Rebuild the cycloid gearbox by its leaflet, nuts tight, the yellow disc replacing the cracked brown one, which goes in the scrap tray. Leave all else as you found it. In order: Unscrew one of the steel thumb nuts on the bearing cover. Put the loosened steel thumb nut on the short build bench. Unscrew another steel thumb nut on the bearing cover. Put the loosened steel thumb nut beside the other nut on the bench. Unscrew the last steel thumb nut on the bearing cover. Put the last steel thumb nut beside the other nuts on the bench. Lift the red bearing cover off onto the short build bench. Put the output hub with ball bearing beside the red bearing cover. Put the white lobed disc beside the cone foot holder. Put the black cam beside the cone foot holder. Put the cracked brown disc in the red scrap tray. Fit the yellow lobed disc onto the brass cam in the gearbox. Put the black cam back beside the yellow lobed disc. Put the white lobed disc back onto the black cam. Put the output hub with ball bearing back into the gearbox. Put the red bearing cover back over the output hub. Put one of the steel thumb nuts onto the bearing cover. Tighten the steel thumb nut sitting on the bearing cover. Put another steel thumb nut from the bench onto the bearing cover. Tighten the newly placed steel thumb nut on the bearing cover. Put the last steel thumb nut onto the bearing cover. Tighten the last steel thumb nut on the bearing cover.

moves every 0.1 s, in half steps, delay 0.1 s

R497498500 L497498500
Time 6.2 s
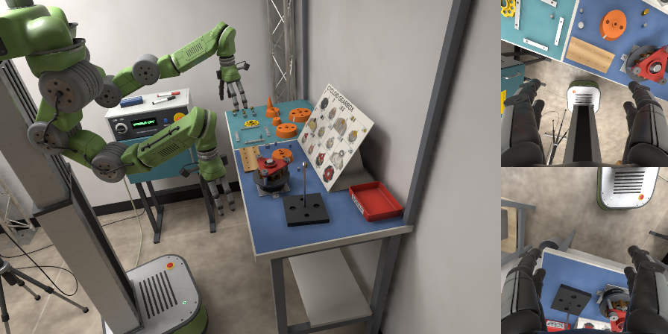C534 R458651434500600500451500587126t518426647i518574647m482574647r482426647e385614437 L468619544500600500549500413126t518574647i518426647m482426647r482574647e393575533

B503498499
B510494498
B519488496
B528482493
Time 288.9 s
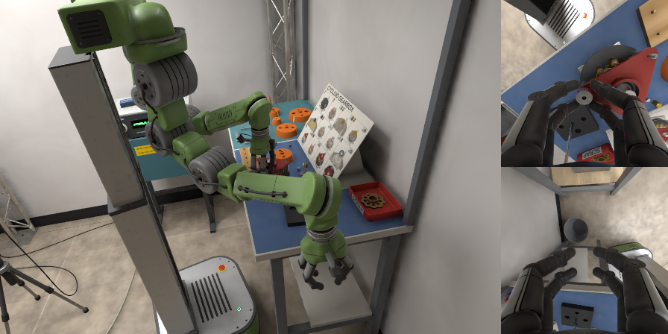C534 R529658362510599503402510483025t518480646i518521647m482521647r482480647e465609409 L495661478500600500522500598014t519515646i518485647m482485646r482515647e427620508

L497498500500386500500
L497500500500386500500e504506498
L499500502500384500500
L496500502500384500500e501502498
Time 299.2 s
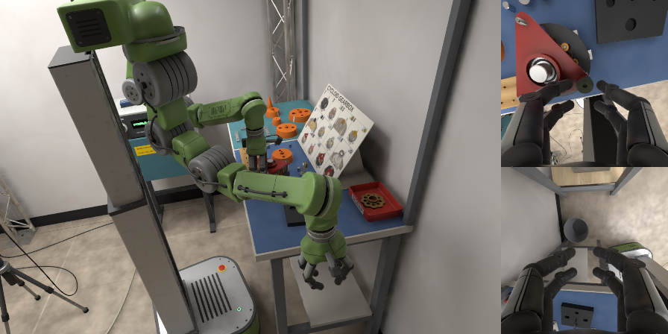C534 R529658362510599503402510483025t518480646i518521647m482521647r482480647e465608409 L490661479500600500491500400034t518525646i518475646m482475646r482525646e421610510

L497484500
Re500502500 L499468502e503478500
L503458503500494500500
L511460506500482500500
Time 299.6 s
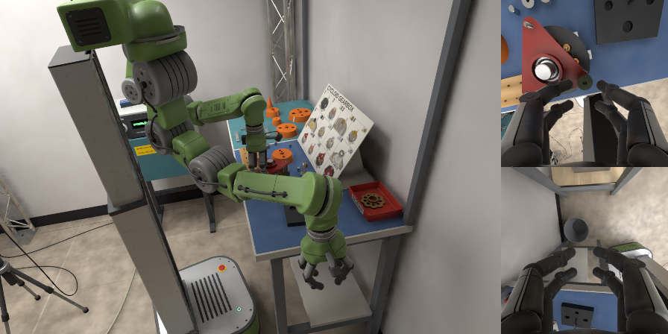C534 R529658362510599503402510483025t518480646i518521647m482521647r482480647e465608409 L491656479500600500492500400034t518525646i518475646m482475646r482525646e421606510

L531472512500460500500
L552484516500438500500
L569494522500416500500
L580498525500402500500
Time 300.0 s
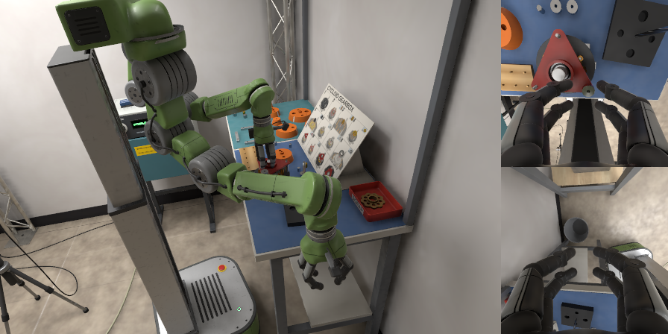C534 R529658362510599503402510483025t518480646i518521647m482521647r482480647e465609409 L501652482500600500535500406034t518525646i518475646m482475646r482525646e430605508

L584498526500398500500
L584500526501396498500
L586510528500396497500
L584522526501398496500
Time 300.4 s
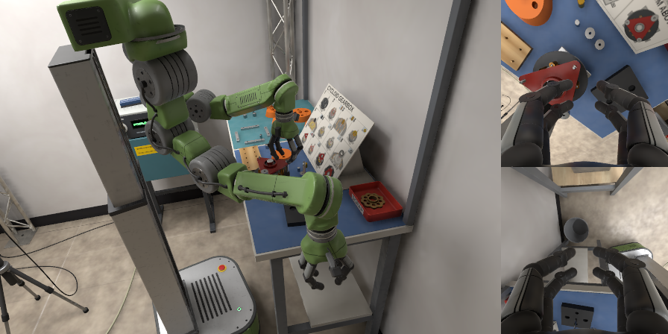C534 R529658362510599503402510483025t518480646i518521647m482521647r482480647e465609409 L517652487498600500585501448034t518525646i518475646m482475646r482525646e443605506

L575542524500406497500
L563562520500420497500
L542574515500446497500
L521572509501470496500
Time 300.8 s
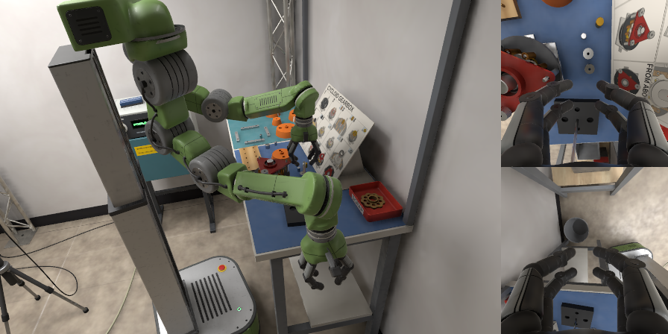C534 R530658362510599502402510483025t518480646i518521647m482521647r482480647e465609409 L534665491498600500599502512034t518525646i518475646m482475646r482525646e459607507

L506556502
L497538500500496497500
L496522499
L497512500
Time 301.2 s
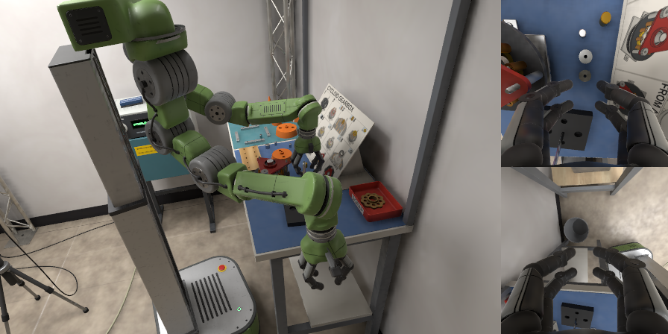C534 R529658362510599503402510483025t518480646i518521647m482521647r482480647e465609409 L535674492499600500598501518034t518525646i518475646m482475646r482525646e460609507

hold
hold
hold
L496500502
Re501510498 L496502502e500514500
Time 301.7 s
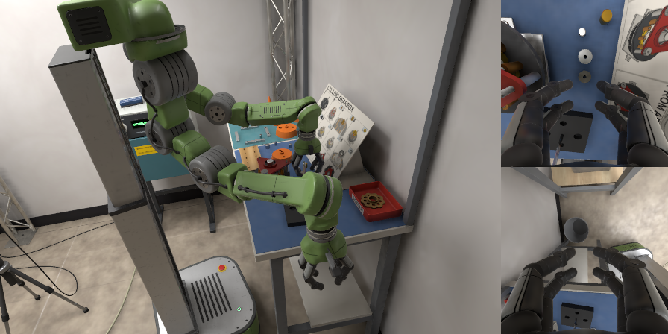C534 R529658362510599503402510483025t518480646i518521647m482521647r482480647e465609409 L535675492499600500598501518034t518525646i518475646m482475646r482525646e459609507

L497512500
L498524499
L500534500
L497542500
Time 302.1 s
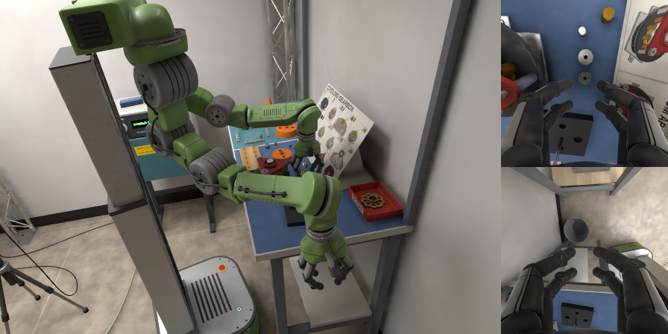C534 R529658362510599502402510483025t518480646i518521647m482521647r482480647e465610409 L535679491499600500598501518034t518525646i518475646m482475646r482525646e460612506

L497536500500500497500
L497526500
L497512500
hold
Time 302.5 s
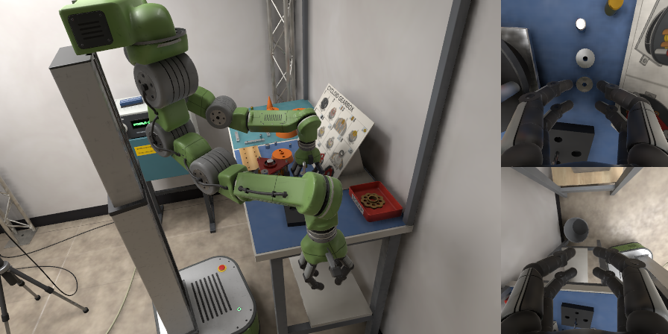C534 R529658362510599503402510483025t518480646i518521647m482521647r482480647e465610409 L535686491500600500598500518034t518525646i518475646m482475646r482525646e460613506

hold
Lt500498500i500502500m500502500r500498500
Lt500492500i500508500m500508500r500492500
Lt500497500i500502500m500502500r500498500
Lt500496499i500506499m500506499r500494499
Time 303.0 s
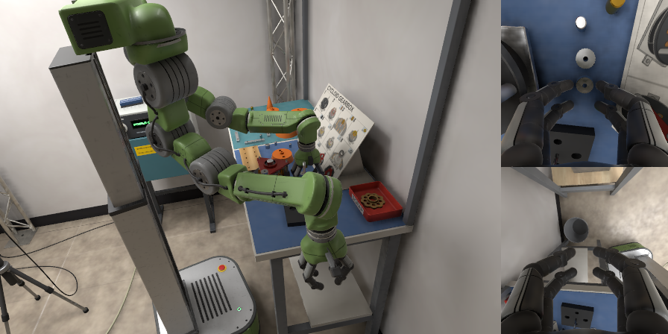C534 R529658362510599503402510483025t518480646i518521647m482521647r482480647e465610409 L535686491500600500598500518030t518522646i518477646m482477646r482523646e460613506

Lt500498500i500502500m500501500r500499500
Lt500496500i500504500m500504500r500496500
Lt500501501i500499501m500503501r500497501
Lm500504500r500496500
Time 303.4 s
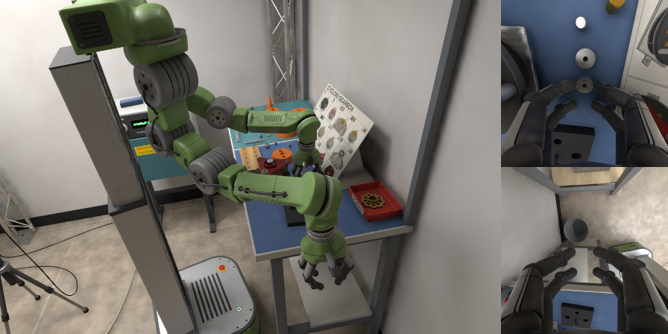C534 R529658362510599503402510483025t518480646i518521647m482521647r482480647e465610409 L535686491500600500598500518023t518519647i518480647m482482646r482518646e460613506

L496500502t500498499i500503499m500501499r500499499
Lt500492498i500510497m500506498r500494498
Lt500488496i500515495m500511496r500489496
Lt500488496i500516494m500512495r500488495
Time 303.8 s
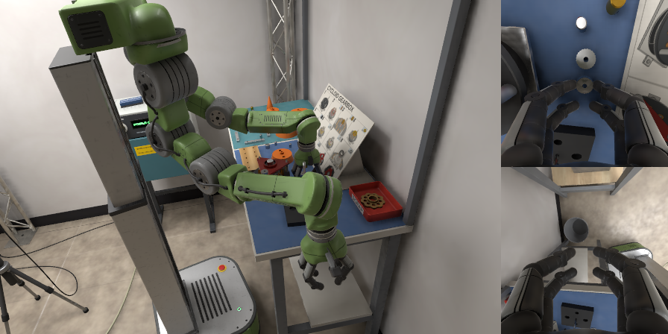C534 R529658362510599503402510483025t518480646i518521647m482521647r482480647e465610409 L535686492500600500598500518021t518518647i518481646m482486645r482514645e460613506

Li500517494m500509496r500491496
Lr500495498
Lm500503499
Lt500489496
hold
L499496502
L499482502
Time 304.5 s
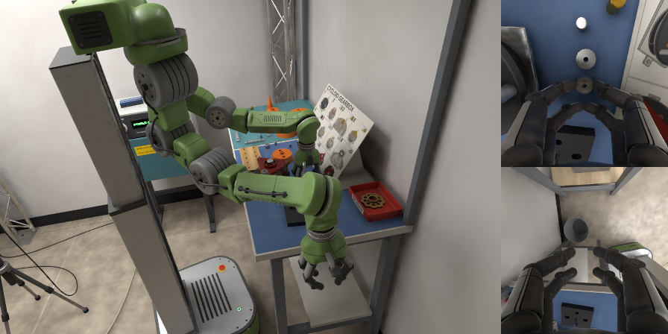C534 R529658362510599503402510483025t518480646i518521647m482521647r482480647e465610409 L535686492500600500598500518020t518517646i518482646m482493642r482506642e459613506

L497466500
L497452500500498500500
L494440501500490500500
L492422504500468500500
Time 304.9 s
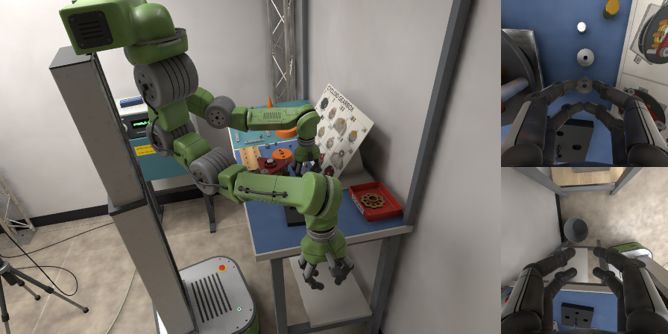C534 R529658362510599503402510483025t518480646i518521647m482521647r482480647e465610409 L535679491501600500598499519020t518517646i518482646m482493642r482506642e459612507

L485410506499444502500
L479416507499418502500
L477430507500398503500
L475448508500388503500
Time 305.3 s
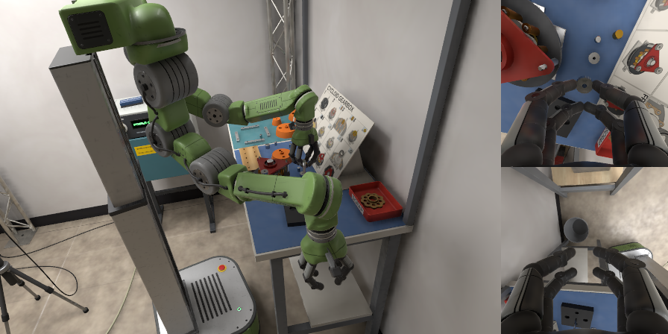C534 R529658362510599503402510483025t518480646i518521647m482521647r482480647e465610409 L533663492501600500584499554020t518517646i518482646m482493642r482506642e457611507

L475460508500386503500
L474472510500388503500
L475478508499388502500
L475482508500386500500
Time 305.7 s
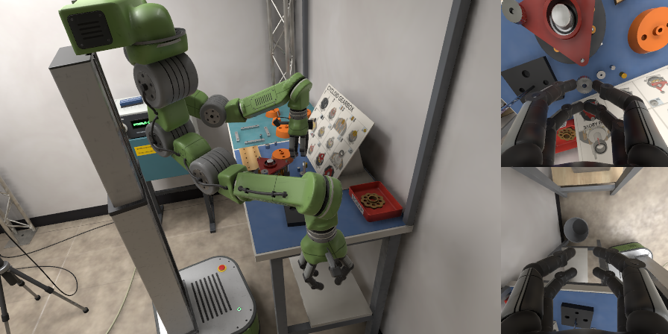C534 R529658362510599503402510483025t518480646i518521647m482521647r482480647e465610409 L527654494501600500508500600020t518517646i518482646m482493642r482506642e453613508

L474486510502386501500
L475488508500388503500
L475492508499390502500
L475496508500390500500
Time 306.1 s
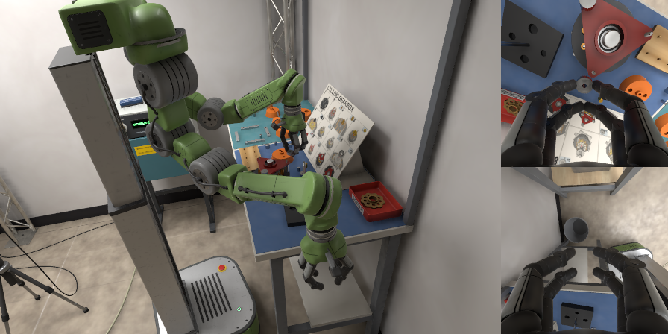C534 R529658362510599503402510483025t518480646i518521647m482521647r482480647e465610409 L523651495500600500440500580020t518517646i518482646m482493642r482506642e451615509

L475498508500388500500
L473498509499388502500
L473498509499390502500
L475500508500390500500
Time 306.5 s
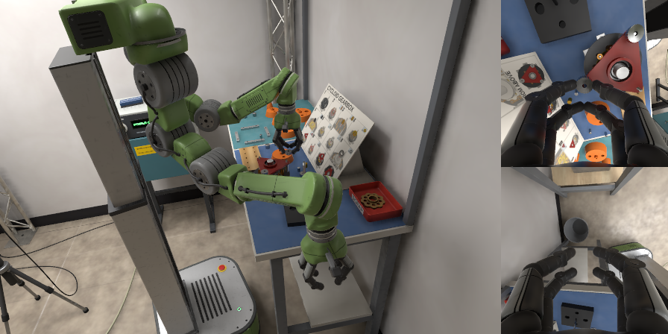C534 R529658362510599503402510483025t518480646i518521647m482521647r482480647e465610409 L517651497500600500400500500020t518517646i518482646m482493642r482506642e446616510

L478500508500396500500
L479506507500410500500
L483514505500430500500
L490522502500458500500
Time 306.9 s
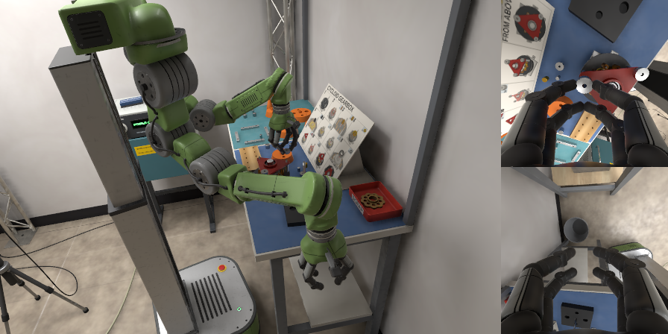C534 R529658362510599503402510483025t518480646i518521647m482521647r482480647e465610409 L513652499500600500424500435020t518517646i518482646m482493642r482506642e442618511

L493526502500482500500
L496520502
L497510500
L497502500500500500500
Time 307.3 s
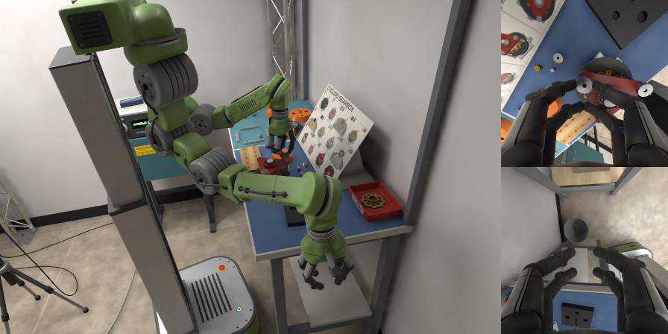C534 R529658362510599503402510483025t518480646i518521647m482521647r482480647e465610409 L513656499500600500434500425020t518517646i518482646m482493642r482506642e441621511

hold
hold
hold
L499504502
L499508502
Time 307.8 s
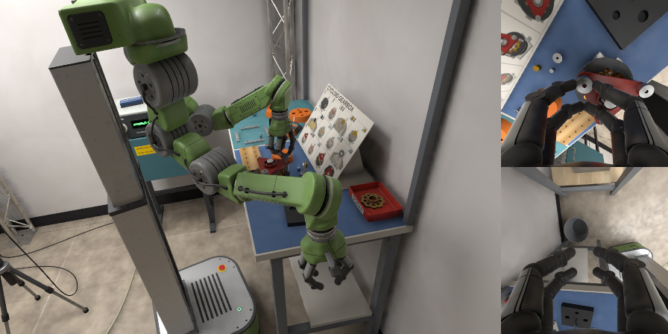C534 R529658362510599503402510483025t518480646i518521647m482521647r482480647e465610409 L513657499500600500434500425020t518517646i518482646m482493642r482506642e441621511

L499508502
L497510500
L496510502
L496510502
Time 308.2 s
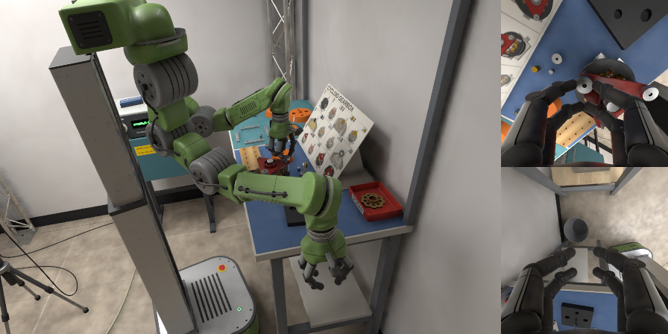C534 R529658362510599503402510483025t518480646i518521647m482521647r482480647e465610409 L513660499500600500434500425020t518517646i518482646m482493642r482506642e441623511

L497506500
hold
hold
L503500505500546500500
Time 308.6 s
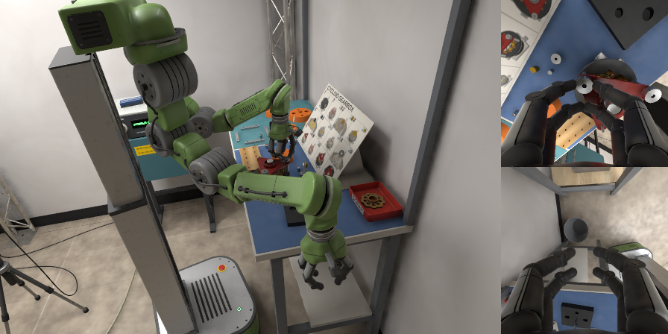C534 R529658362510599503402510483025t518480646i518521647m482521647r482480647e465610409 L513660499500600500434500425020t518517646i518482646m482493642r482506642e441623511

L510498510500592500500
L514498508500612500500
L515500507500614500500
L516500503498614499500
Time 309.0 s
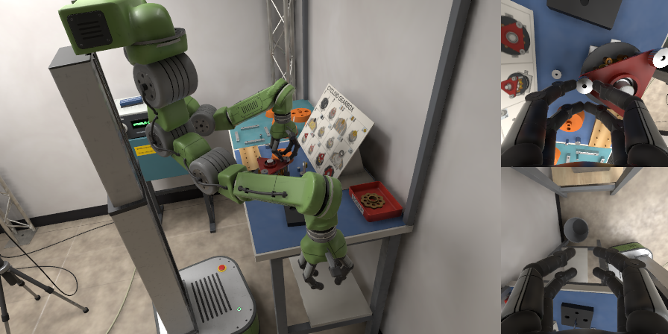C534 R529658362510599503402510483025t518480646i518521647m482521647r482480647e465610409 L515660500500600500402500479020t518518647i518482646m482493642r482506642e442621511

L514500498498616499500
L514500496500614500500
L512500492501614498500
L510498488501614498500
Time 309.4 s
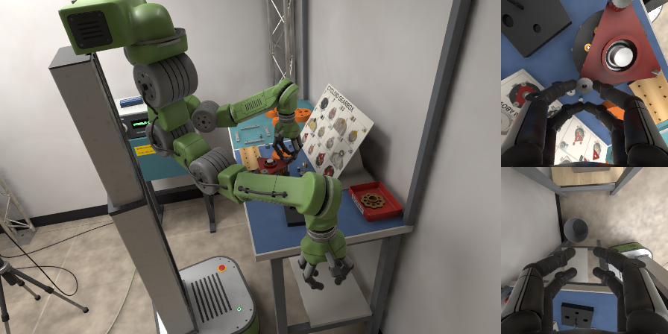C534 R529658362510599503402510483025t518480646i518521647m482521647r482480647e465610409 L519660500499600500420500559020t519518647i518482646m482493642r482506642e445618511

L507498485500614500500
L503500484500614500500
L500500484498614499500
L495500483498614499500
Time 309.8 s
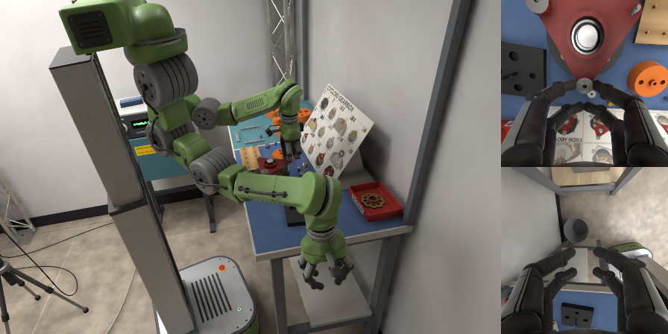C534 R529658362510599503402510483025t518480646i518521647m482521647r482480647e465610409 L521660496500600500491500600020t519518647i518482646m482493642r482506642e447614510

L493500484500614500500
L488500486500614500500
L484500487500614500500
L482500491498614499500
